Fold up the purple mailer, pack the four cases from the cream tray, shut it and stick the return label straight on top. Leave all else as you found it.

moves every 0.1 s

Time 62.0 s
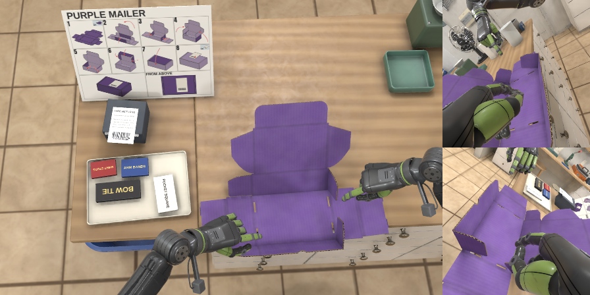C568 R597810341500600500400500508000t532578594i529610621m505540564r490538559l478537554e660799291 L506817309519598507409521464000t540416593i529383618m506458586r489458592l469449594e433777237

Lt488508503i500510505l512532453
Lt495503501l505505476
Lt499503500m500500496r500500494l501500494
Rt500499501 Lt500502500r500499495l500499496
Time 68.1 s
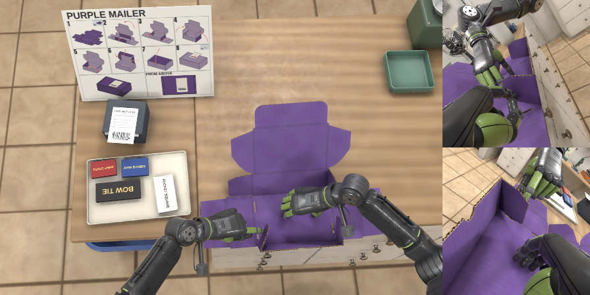C568 R556841335498600501400498502061t515509625i521586626m504583625r487585622l473587609e637814292 L513840320525597507407526474000t533422595i528391622m506460564r490463558l478463554e439789250

L521506489
Ri500503500m500504501 L516508487i501498499
Rt500506500i500498500m500501500 L513508486
Rt501511499i500495500m500498500 L512507487
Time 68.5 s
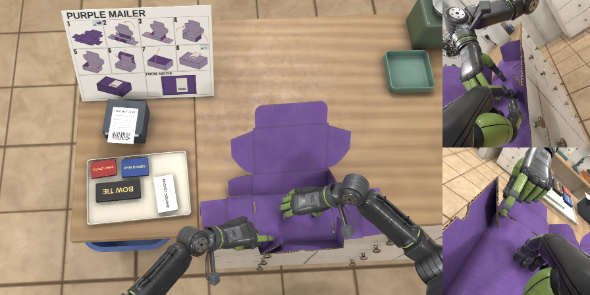C568 R556841335498600501400498503061t515509625i521588626m504583625r487585622l473587609e637814292 L520844314525597507407526474000t533422595i528389621m506460564r490463558l478463554e439790250

Rt501516499i500492500m500497500 L508504492
L502500498
Rt500506499i500492499m500499500 L493494508i501500500
Rt500499500i500494500m500501500 L484488516e500494504
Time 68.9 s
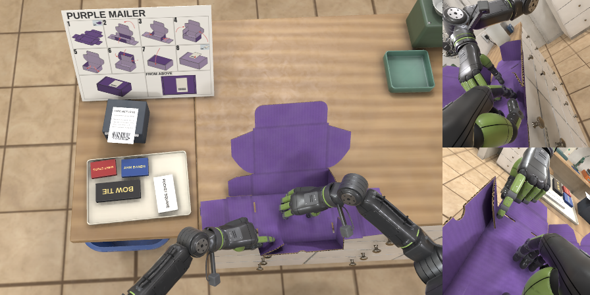C568 R556841335498600501400498503047t516521624i521585625m504581625r487585622l473587609e637814293 L518843316525597507407526474000t533422595i529389621m506460564r490463558l478463554e439790250

Rt499495500i500495500 L478487517i501501500
Rt499493500i500497500 L474490513
Rt499492501i500498500m500502501 L471494506i500501501
Rt499493501 L469497502
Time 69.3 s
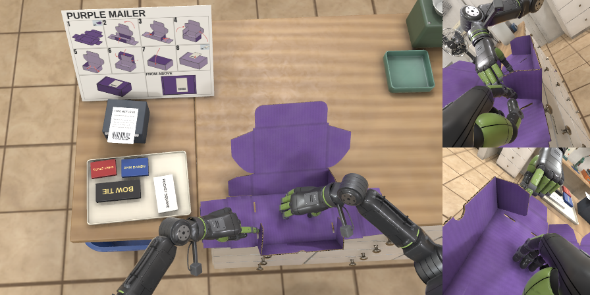C568 R556841335498600500400498503050t515518624i521585625m504581625r487585622l473587609e637814292 L506840320525597507407526474000t533422595i529390621m506460564r490463558l478463554e438788249

Rt500494501m500502501 L467500510
Rt500493500i500499500 L466501522
R504507499499499498500 L466503531500499500500
L467505535500498501500e511505524
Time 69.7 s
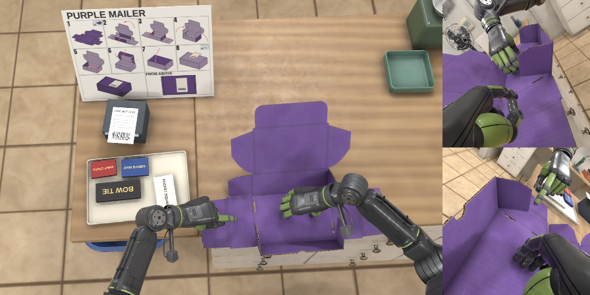C568 R556841335498600500400498502056t515512624i521586625m504582624r487585622l473587609e637814293 L491841331526596507407527473000t533422595i529390622m506460564r490463558l478463554e440789251

L470505538500498501500e515505530
Rm500502501 L475505537500498501500e518506532
L486503523
hold
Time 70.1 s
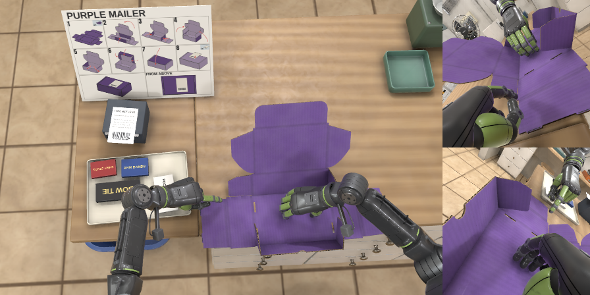C568 R556841335498600500400498502057t516512624i521586625m505582624r487585622l473587609e637814293 L483843343525597507408526471000t533422595i529390622m506460564r490463558l478463554e446791263

L500499500
hold
Rt500498501
L501499503
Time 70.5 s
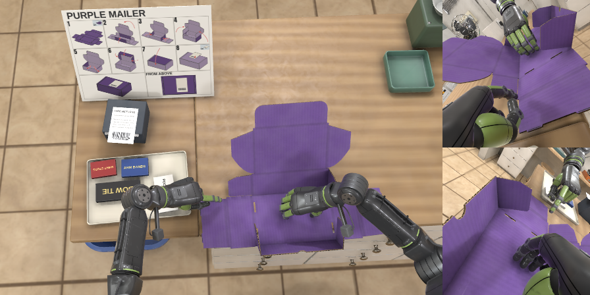C568 R556841335498600500400498502057t515512624i521586625m504582624r487585622l473587609e637814293 L482843343525597507408526471000t533422595i529390622m506460564r490463558l478463554e446791263

R504509499t500498500 L499501520
R505511499 L499503537
R505512500 L507504540
L517504533500501500500
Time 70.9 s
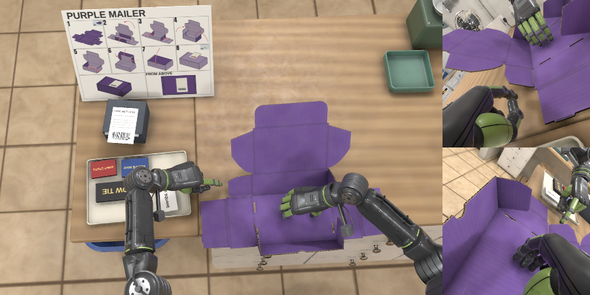C568 R556841336498600500400498502058t516512624i522586625m505582624r487585622l473587609e637814293 L484845357525597507408526471000t533422595i529390622m506460564r490463558l478463554e457793276

L526503516501502500500
L531502498501503501500
L521498481e479502480
L508494472i500499499e471498472
